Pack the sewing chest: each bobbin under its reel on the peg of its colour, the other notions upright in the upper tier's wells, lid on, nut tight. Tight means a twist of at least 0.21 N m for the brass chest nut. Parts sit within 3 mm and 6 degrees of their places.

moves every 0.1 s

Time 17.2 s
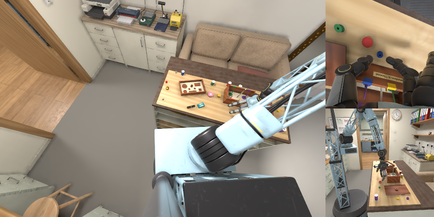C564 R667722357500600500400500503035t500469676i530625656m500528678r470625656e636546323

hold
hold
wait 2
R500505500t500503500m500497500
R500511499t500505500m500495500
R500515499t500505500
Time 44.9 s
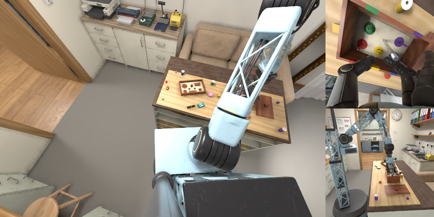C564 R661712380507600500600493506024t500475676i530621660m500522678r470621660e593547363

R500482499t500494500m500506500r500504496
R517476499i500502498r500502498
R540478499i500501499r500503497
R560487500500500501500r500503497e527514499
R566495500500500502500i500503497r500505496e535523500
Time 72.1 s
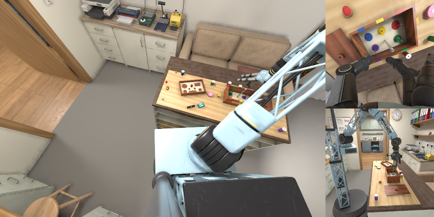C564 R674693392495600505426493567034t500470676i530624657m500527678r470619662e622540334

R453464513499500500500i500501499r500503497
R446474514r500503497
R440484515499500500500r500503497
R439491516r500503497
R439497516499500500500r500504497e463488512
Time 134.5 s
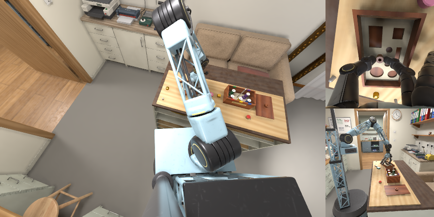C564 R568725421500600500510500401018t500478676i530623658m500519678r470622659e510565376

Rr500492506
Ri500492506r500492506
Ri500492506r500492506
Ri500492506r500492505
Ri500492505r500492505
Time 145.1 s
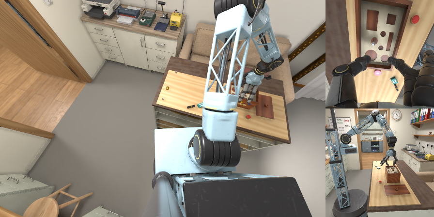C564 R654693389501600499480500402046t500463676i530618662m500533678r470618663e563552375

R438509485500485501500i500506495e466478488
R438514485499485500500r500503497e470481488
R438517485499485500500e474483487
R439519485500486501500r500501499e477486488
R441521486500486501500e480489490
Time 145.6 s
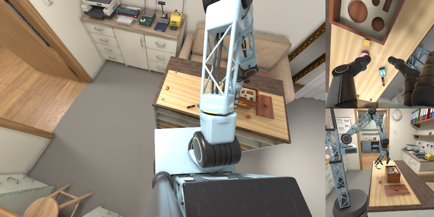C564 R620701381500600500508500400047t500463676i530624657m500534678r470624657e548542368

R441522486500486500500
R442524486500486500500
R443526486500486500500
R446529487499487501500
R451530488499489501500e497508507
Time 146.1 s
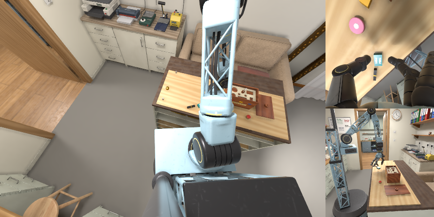C564 R591714374500600500531499405047t500463676i530624657m500534678r470624657e542539366

R466526491500492501500e500511509
R482519495e503510509
R494510498500498500500e504505505
Re502502502
hold
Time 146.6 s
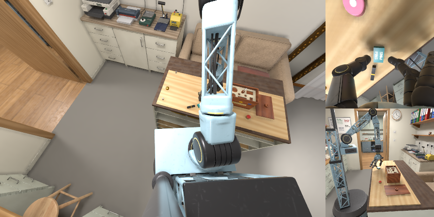C564 R584721372501600500537499407047t500463676i530624657m500534678r470624657e543543369

R500500500
hold
hold
hold
R499506501t500503500m500496499
R498512502t500504500m500494499
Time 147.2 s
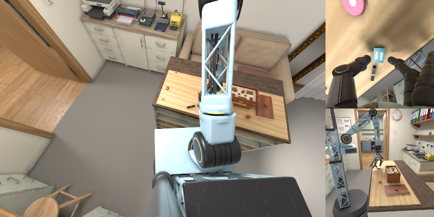C564 R584723373500600500537500407045t500464676i530624657m500532678r470624657e543543369

R499515502t500504500m500495500
R500513501t500504500m500496500
R500510500t500504500m500496500
R500507499t500504500m500495500
R500503500t500504500m500495500
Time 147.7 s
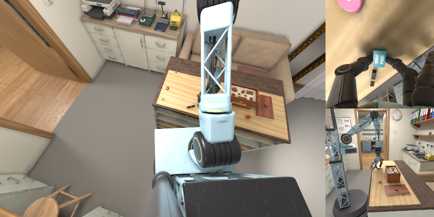C564 R583728373500600499537499407033t500470675i530624657m500526678r470624657e544549373

Rt500504500m500496500
Rt500501500m500498499r500500501
Rt500502499i500497502m500496498r500496503
Rt500503499i500495504m500494498r500494505
Ri500493506r500493506
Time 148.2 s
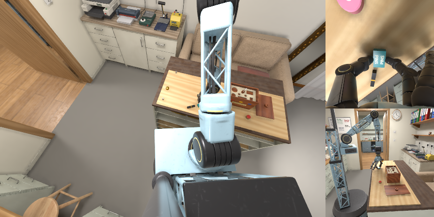C564 R583728373500600500537499407031t500470676i530621660m500524678r470620660e544549374

Ri500492506m500495499r500495504
Ri500492506r500494505
Ri500495503r500493505
Ri500496503
hold
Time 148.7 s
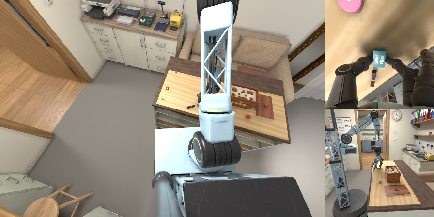C564 R583728373500600500537499407031t500470676i530612667m500524678r470612667e544549374

R500495500
R500487500
R506474501501496500500
R516462501501489500500e501470476
R529456504501479500500e503468473
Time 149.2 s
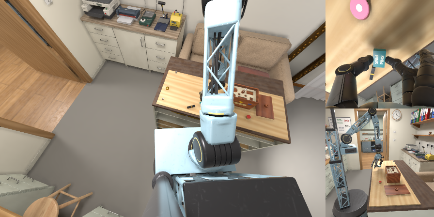C564 R587716374501600501546501411031t500470676i530611668m500524678r470611667e544541367

R540456506501470500500
R548460508501464499500
R554464508501460499500
R556468509501458498500
R558471509501457498500
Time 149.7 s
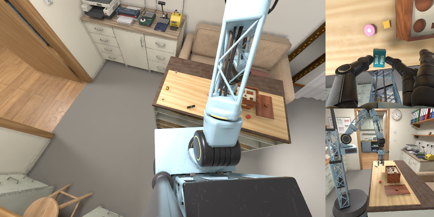C564 R613697378501600504591501459031t500470676i530611668m500524678r470611667e555529355

R559475510501456498500
R561477510501456497500
R562481510501455497500
R562483510501454496500e542501489
R563488510501454496500e544504490
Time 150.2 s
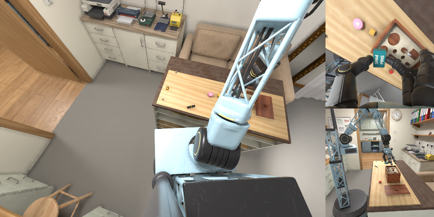C564 R644687383502600506593496537031t500470676i530611668m500524678r470611667e575526349

R562492510501455496500e546507491
R561499509501456496500e549511491
R558507509501457496500e551516492
R553516508502461496500e550520494
R542526507502469496500
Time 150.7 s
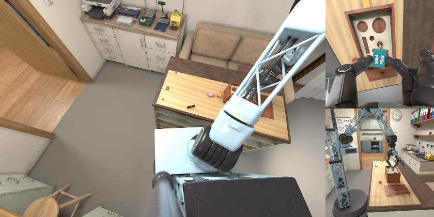C564 R673690387502600509543491590031t500470676i530611668m500524678r470611667e600533345

R529532505501478497500
R514529503501489498500
R504519501501496499500
R499508500
R499502500
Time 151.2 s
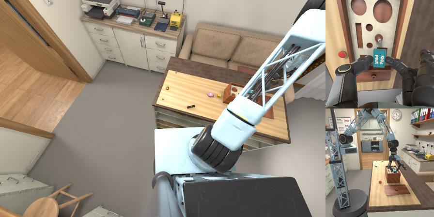C564 R679700388503599510529490595031t500470676i530611668m500524678r470611667e611541347

hold
hold
hold
hold
hold
R501504500
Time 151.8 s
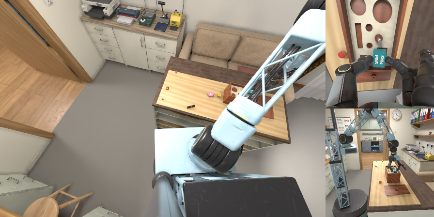C564 R679701388503599510529490595031t500470676i530611668m500524678r470611667e611541346

R502507499
R502507499
R501504499
R500502500
R500503500
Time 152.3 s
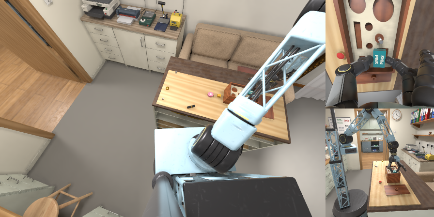C564 R679703388503599510529490595031t500470676i530611668m500524678r470611667e613543347

hold
hold
hold
hold
hold
R500500500501500500500t500502500m500498500
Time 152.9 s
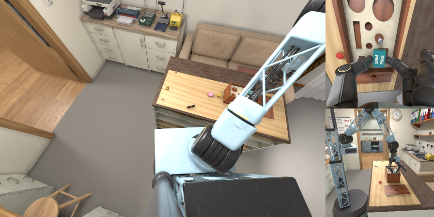C564 R679704388503599510529489595031t500470676i530611668m500524678r470611667e613543347

R499499499502500499500t500499500m500499500
R499499499502500499500m500501500
R499499499502500499500
R500499500503500499500t500499500m500501500
R500499500503500499500t500498500i500502498m500503500r500502498
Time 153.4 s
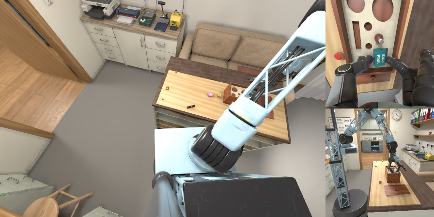C564 R679703387505599514529485595033t500469676i530611668m500526678r470611667e614542344

R500495499507500499500i500508494m500505500r500508495
R499491501511500497500i500511492r500510493
R501488500513500496500i500510492r500509493e521484458
R501488500512500496500i500507495r500505496e520488459
R501493503508500498500r500505496e517494471
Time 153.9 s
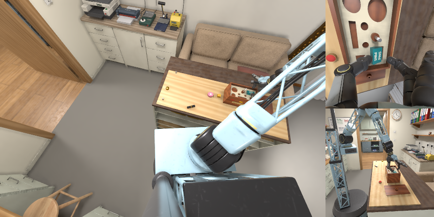C564 R680699388510595531528468590039t500468676i530622660m500530678r470622660e622536329

R502499505i500504496
R502503507r500502498
R501504507r500502498
R500501504
hold
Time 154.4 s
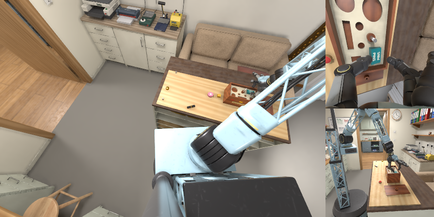C564 R680700391510594532528466590040t500468676i530625657m500530678r470623659e624537328

R500497500
R501496500
R501496502
R501499505
R501501505
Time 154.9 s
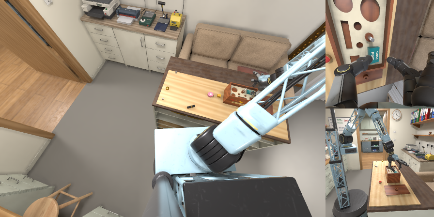C564 R681699392510594532528466590040t500468676i530625657m500530678r470623659e624537328

hold
R500498499
R499493497
R498486495
R498482494
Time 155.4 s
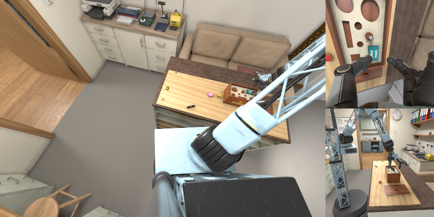C564 R680695391510594532528466590039t500468676i530625657m500530678r470623659e622535328

R498486496
hold
hold
hold
hold
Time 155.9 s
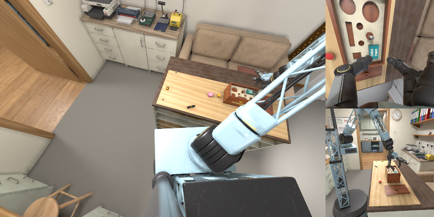C564 R680693391510594532528466590040t500468676i530625657m500530678r470623659e620533327

hold
hold
R497490500
R491480501499499500500
R474472503496499501500e467480504
R457474505492498502500e459478508
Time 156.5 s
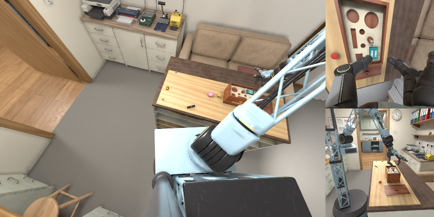C564 R673685391509595530527469591040t500468676i530625657m500530678r470623659e613528327

R445482508489497502500e458482511
R441494508488497502500e463489515
R441508508488497503500
R443518508489497503500
R446529508489497503500
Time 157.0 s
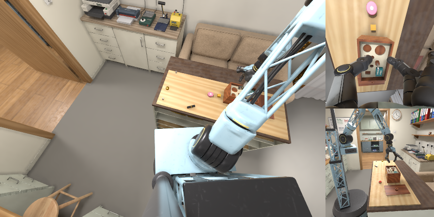C564 R648685395504599514523486596040t500468676i530625657m500530678r470623659e596523335

R452537506490497503500
R460546505492498502500
R469552504494499502500
R478555503496499501500
R487553502498499501500
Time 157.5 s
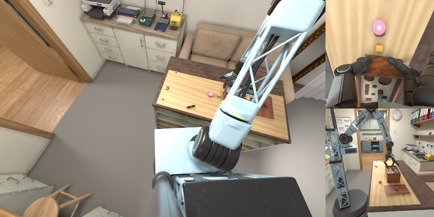C564 R628711397500600500520500598040t500468676i530625657m500530678r470623659e591537354

R494541500
R498527500
R499512500
hold
hold
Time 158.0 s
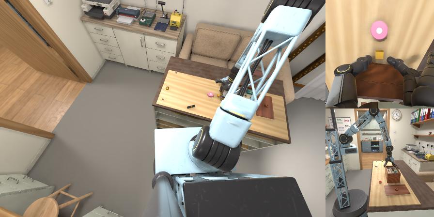C564 R627721397500600500520500598040t500468676i530625657m500530678r470623659e595546361

hold
hold
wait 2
R500506499t500503500m500496500r500502498
R500512498500499500500t500505500m500495500
R500516498m500495500
